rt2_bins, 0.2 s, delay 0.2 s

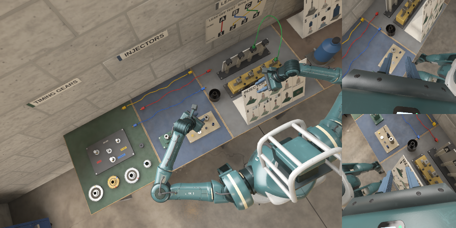R 424 -173 352, 18 48 -86, 94 -35 0, 36. L 430 180 357, 22 -52 -83, -92 -39 0, 36. Base. Camera 133 314 1535, 31 -1 -95, -45 -88 -14

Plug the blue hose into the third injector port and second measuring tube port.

0 128 128 128 128 128 128 173 128 128 128 128 128 128 173 132 144 128
